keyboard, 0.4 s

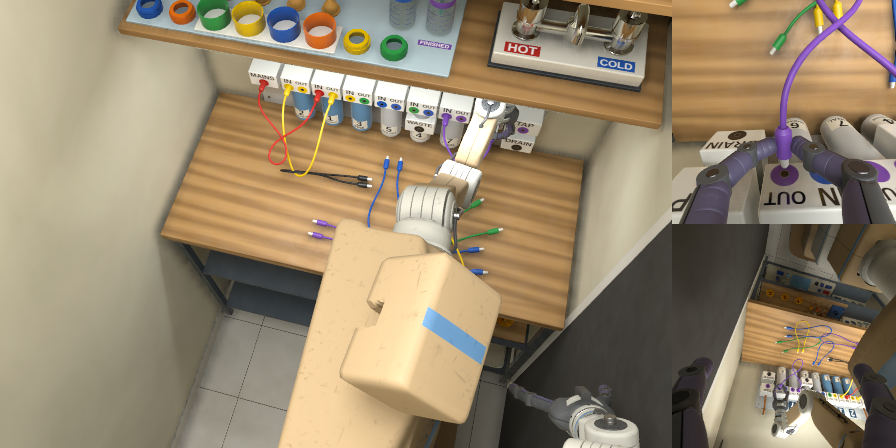R 312 1086 200, 1 87 48, -100 0 3, 126, tips 0 -74 146, 0 74 147. L 334 1414 927, 2 100 8, -96 0 27, 9, tips 0 13 145, 0 -13 146. Base. Camera 1622, -5 90 43, 100 6 0

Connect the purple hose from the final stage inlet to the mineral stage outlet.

L> d3 w9 k1 x9 thumb 0 -14 -14 index 0 17 -23
